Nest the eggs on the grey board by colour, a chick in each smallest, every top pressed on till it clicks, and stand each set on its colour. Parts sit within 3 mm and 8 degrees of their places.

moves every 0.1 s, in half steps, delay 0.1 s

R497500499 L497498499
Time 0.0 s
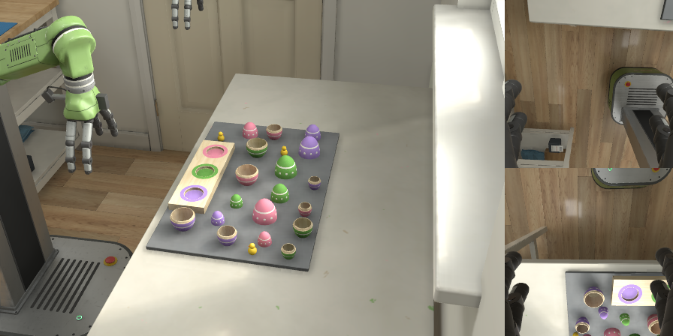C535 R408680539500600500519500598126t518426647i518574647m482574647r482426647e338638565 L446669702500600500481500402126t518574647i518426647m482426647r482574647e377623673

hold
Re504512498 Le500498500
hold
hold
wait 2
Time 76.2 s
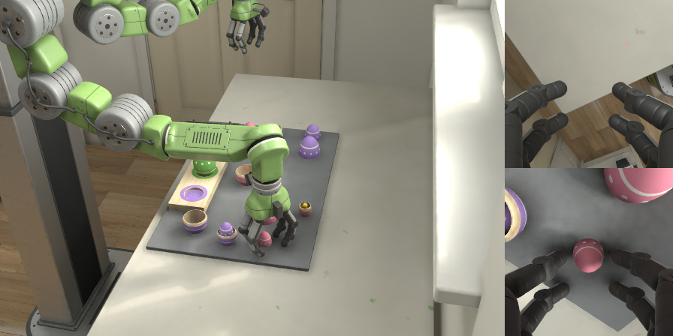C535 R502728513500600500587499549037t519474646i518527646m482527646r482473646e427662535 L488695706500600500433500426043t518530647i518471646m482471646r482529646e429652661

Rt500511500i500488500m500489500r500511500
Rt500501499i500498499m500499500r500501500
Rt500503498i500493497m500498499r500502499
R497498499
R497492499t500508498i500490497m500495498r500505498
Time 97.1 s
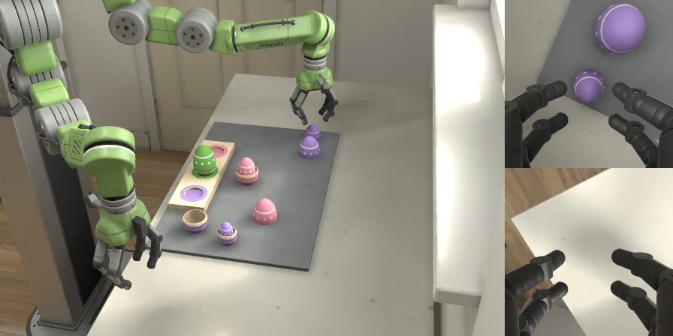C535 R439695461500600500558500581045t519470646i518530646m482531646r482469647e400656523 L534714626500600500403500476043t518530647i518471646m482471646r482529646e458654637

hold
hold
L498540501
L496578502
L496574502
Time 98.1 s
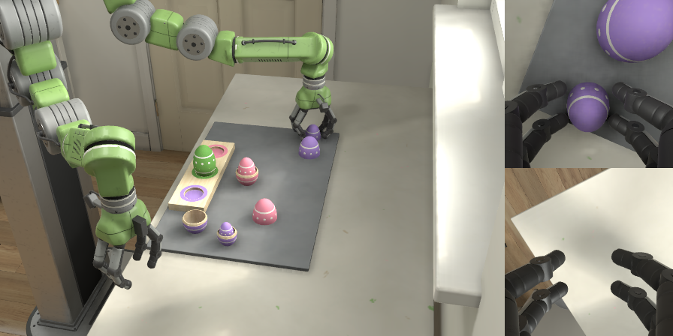C535 R439695461500600500558500581045t519470646i518530646m482531646r482469647e400656523 L534728626500600500403500476044t518530647i518471646m482471646r482529646e458659637

Lt500497500i500503500m500503500r500497500
Lt500491500i500508500m500508500r500492500
Lt500488500i500512500m500512500r500488500
Lt500488500i500512500m500512500r500488500
Lt500497500i500502500m500502500r500498500
Lt500489495i500516493m500516493r500484493
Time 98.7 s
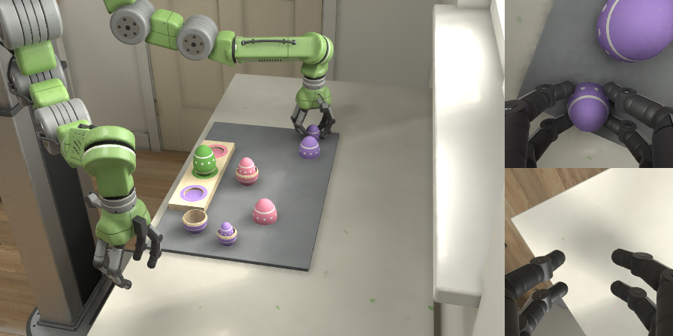C535 R439695461500600500558500581045t519470646i518530646m482531646r482469647e400656523 L534728626500600500403500476025t519520648i518479647m482479647r482521647e458659637

Lt500478489i500531484m500531484r500469484
Lt500471484i500540476m500540476r500460476
L498498501t499473485i500538478m500539478r500462478
L498494501t499474486
L497486499t498475487
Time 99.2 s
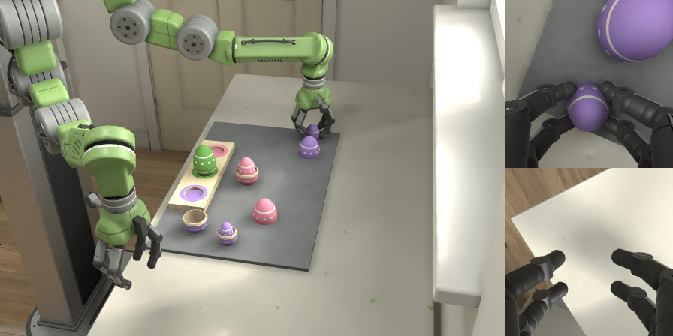C535 R439695461500600500558500581045t519470646i518530646m482531646r482469647e400656523 L534727626500600500403500476020t520517645i518481646m482481646r482518645e458658637

L496464497500506500500
L493442490500510500500
L477432462500514500500
L461436428498516501500
L447454399498516501500i500539477
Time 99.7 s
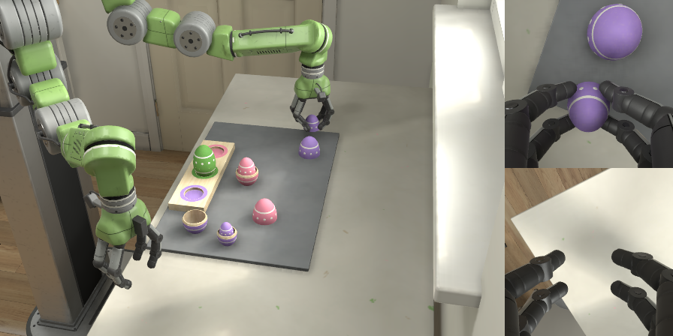C535 R439695461500600500558501581045t519470646i518530646m482531646r482469647e400656523 L531716621500600500401500484020t520517645i518481646m482481646r482518645e454655634

L441476387500516500500
L438492381501516502500
L438498381499518503500
L438500381498518501500
L436500382498518501500
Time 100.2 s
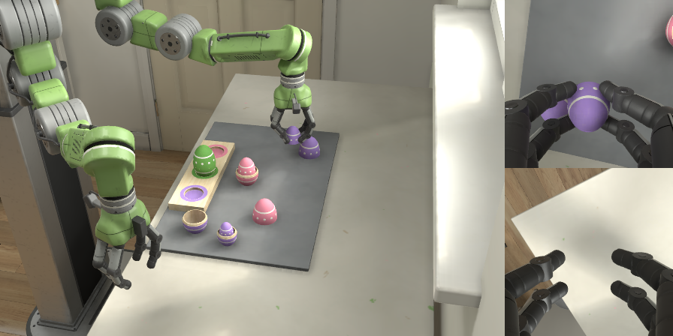C535 R439695461500600500558500581045t519470646i518530646m482531646r482469647e400656523 L515711590500600500400500499020t520517645i518481646m482481646r482518645e446653623

L436498382498518501500
L438498381498518501500
L438498381498518501500
L439498383498518501500i501539477m501538477r501463478
L440498385498518501500i501539477m501538477r501463478
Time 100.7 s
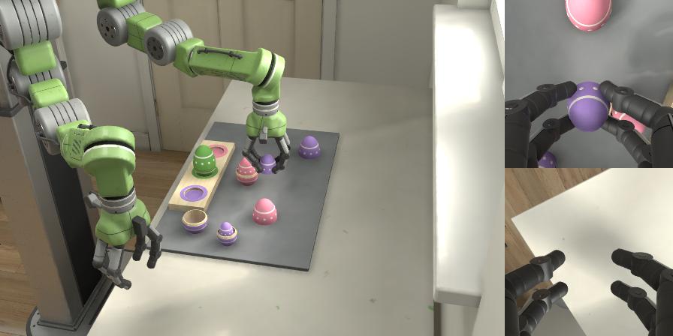C535 R439695461500600500558500581045t519470646i518530646m482531646r482469647e400656523 L499711558500600501401500516020t520517645i518481646m482481646r482518645e442650609

L439498383498516501500i501539477m501538478r501463479
L439498383498516501500i501539477m501538478r501463479
L441498387497516499500t498476488i501539477m501538478r501463479
L449498405497516499500i501539477m501538477r501463479
L462498430497514499500i502539477m502538477r502463479
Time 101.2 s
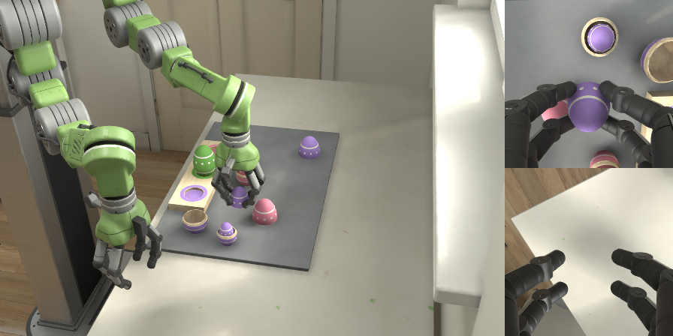C535 R439695461500600500558500581045t519470646i518530646m482531646r482469647e400656523 L483711527500600501405500531020t520517645i518481646m482482646r482518645e441643590

L478496464498508501500i502539477m502538478r502463479
L493498490498504501500i502539477m502538478r502463479
Lt497476488i502539477m502538477r502463479
Li502539477m502538477r502463479
Li502539477m502538477r502463479
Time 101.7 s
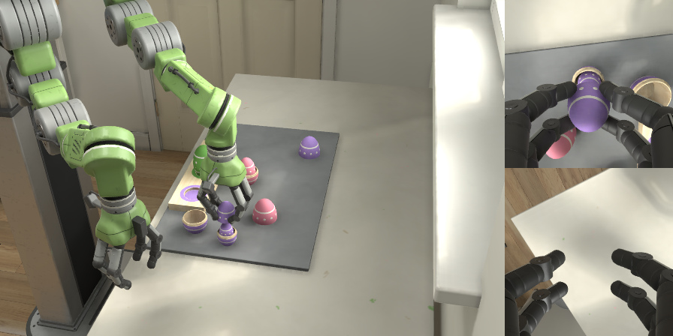C535 R439695461500600500558500581045t519470646i518530646m482531646r482469647e400656523 L479711520500600500407500536020t520517645i518481646m482482646r482518645e440641586

Li502539477m502538477r502463479
L497504499i502539477m502538477r502463479
L492518493i502539477m502538477r502463479
L491528491i502539477m502538477r502463479
L494532496i502539477m502538477r502463479
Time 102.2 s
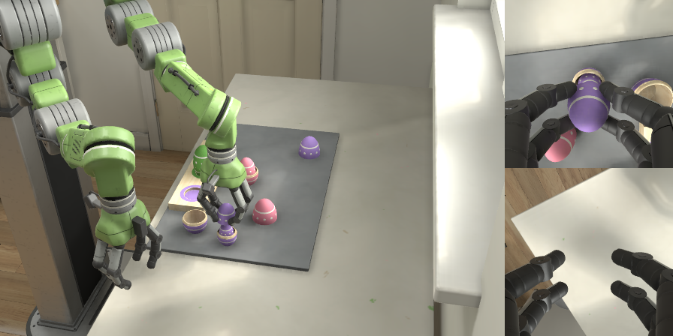C535 R439695461500600500558500581045t519470646i518530646m482531646r482469647e400656523 L478714518500600500407499536020t520517645i518481646m482481646r482518645e440642585

L498530501i502539477m502538477r502463479
L499524503i502539477m502538477r502463479
L498520505i502539477m502538477r502463479
L496522506i502539477m502538477r502463479
L494528510i502539477m502538477r502463479
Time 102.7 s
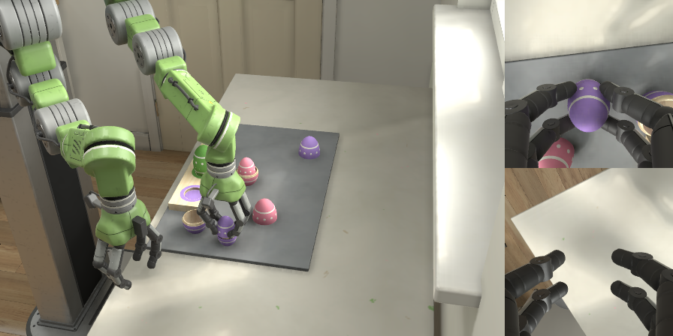C535 R439695461500600500558500581045t519470646i518530646m482531646r482469647e400656523 L478720518500600500407500536020t520517645i518481646m482481646r482519645e441644584

L494534510t499474487i500538478m500537478
Re501498497 L494538512501500502500e496534506
hold
hold
hold
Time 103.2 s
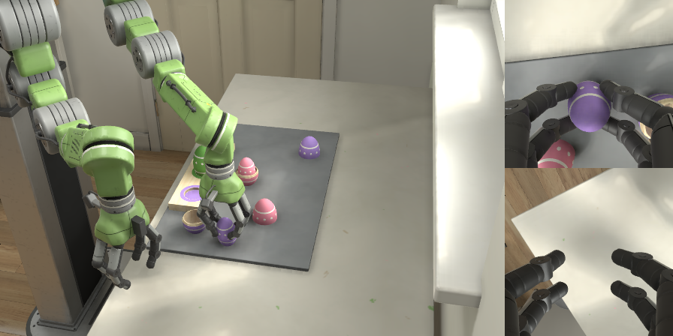C535 R439695461500600500558500581045t519470646i518530646m482531646r482469647e400656523 L478721517502600499407502536020t521517645i518481645m482483644r482519645e440647585

hold
L491536513
L492540515
hold
L492540515
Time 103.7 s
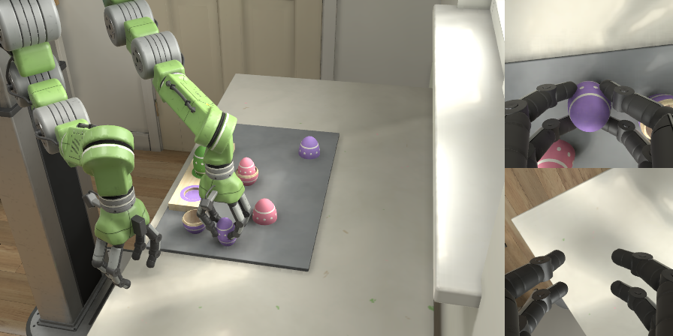C535 R439695461500600500558500581045t519470646i518530646m482531646r482469647e400656523 L478721517502600499407503536020t521517645i518481645m482482644r482518644e440647585

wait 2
L491546518
L489552519
hold
Lm500536482
hold
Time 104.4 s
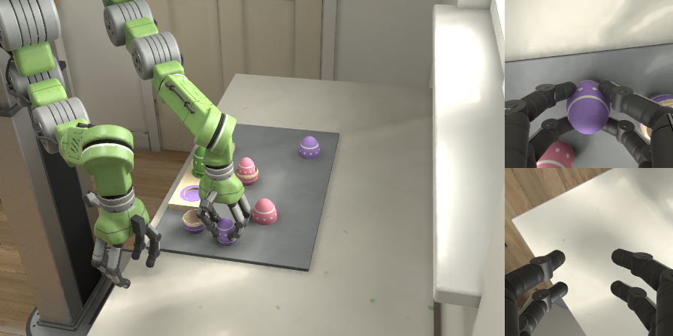C535 R439695461500600500558500581045t519470646i518530646m482531646r482469647e400656523 L478722518502600498407503536019t521515644i518480645m482481644r482517644e440648585

hold
L495496507
L499454503
L506434504
L506438513
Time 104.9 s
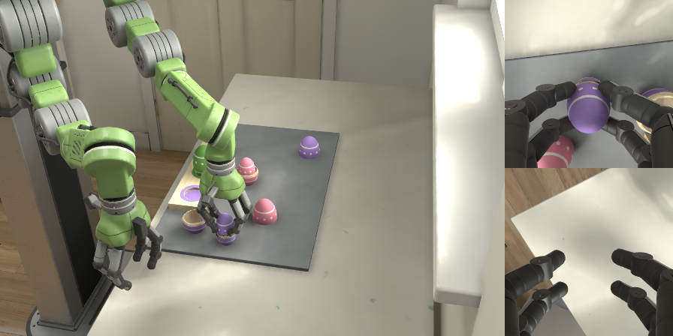C535 R440696460499600500558500581045t519470646i518530646m482531646r482469647e400656523 L479713518500600500407500536019t521516645i518480645m482482644r482518645e440644586

L500470518
L498488510
hold
hold
hold
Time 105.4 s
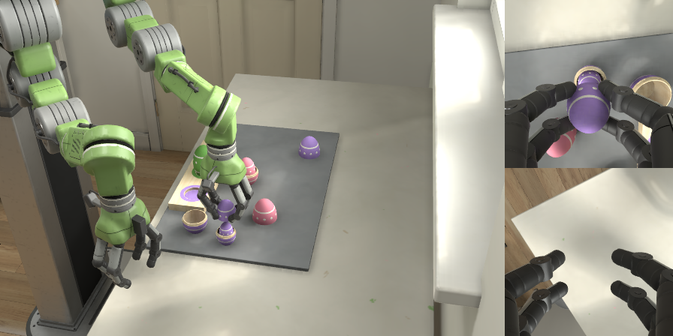C535 R439695461500600500558500581045t519470646i518530646m482531646r482469647e400656523 L479711520500600500407500536019t521516645i518480645m482482644r482518645e440643587

hold
L493514499496500502500
L488530494494500505500
L491538495
L497534499
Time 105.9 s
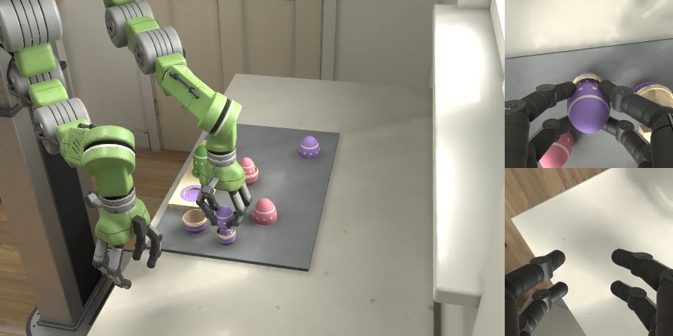C535 R439695461500600500558500581045t519470646i518530646m482531646r482469647e400656523 L478716518498600498407499536019t521516645i518480645m482482644r482518645e441645587

L498528501
L497524504
L496522506
L495524509
L494530510
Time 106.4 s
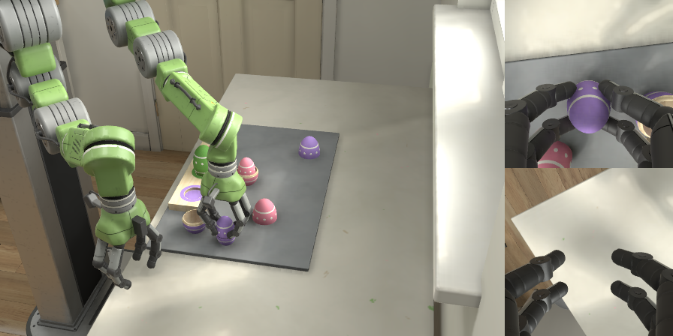C535 R439695461500600500558500581045t519470646i518530646m482531646r482469647e400656523 L478721518498600497407499536019t521516645i518480645m482482644r482518644e441647586

L494534510
L495528507
hold
hold
L497498504504500498500
L495468503507500497500
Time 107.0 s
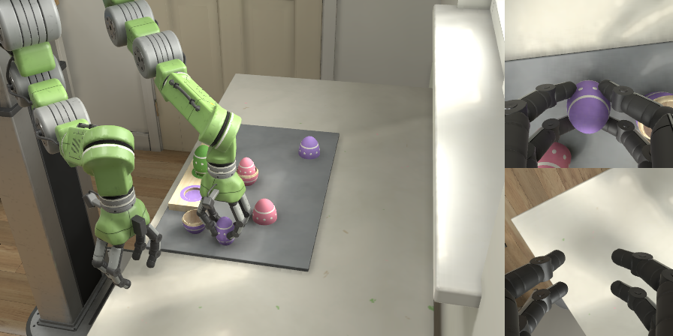C535 R439695461500600500558500581045t519470646i518530646m482531646r482469647e400656523 L477721519499600498407499536020t521516645i518480645m482482644r482518645e440647586

L485440510e484492508
L467424525
L440442547
L426466558
L433486555
